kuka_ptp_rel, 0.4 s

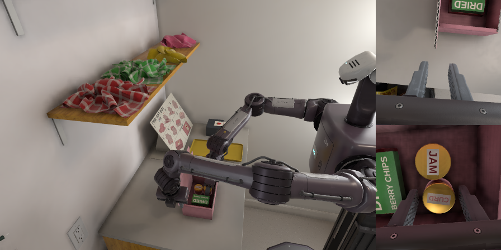R joints 91 12 -110 74 -66 -2 152, 565 -41 33, 16 0 -99, 3 -100 0, 57. L joints 109 22 -129 55 -61 47 42, 649 188 176, 0 -31 -95, -100 -2 1, 28. Torso joints 761. Base. Camera 433 752 911, 22 -82 -53, -97 -23 -5

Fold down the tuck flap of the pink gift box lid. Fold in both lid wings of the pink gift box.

R: PTP_REL {A1 4.00, A2 0.97, A3 0.83, A4 2.70, A5 -2.50, A6 2.40, A7 1.49}
R: GRIP(57.1)
L: PTP_REL {A1 0.08, A2 0.08, A3 0.05, A4 0.15, A5 -0.04, A6 -0.06, A7 0.03}
